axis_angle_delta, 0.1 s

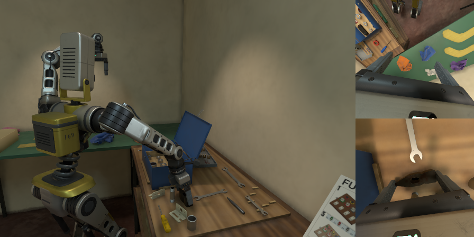R 116 -546 40, 20 -16 -97, -62 -78 0, 102. L 360 183 536, 0 0 -100, 0 100 0, 110. Base. Camera -601 -870 549, 87 44 -22, 45 -89 2

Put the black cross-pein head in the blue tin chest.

right position: 0.0 0.0 0.4; gripper: 9.2
base: 0.0 0.0 0.0
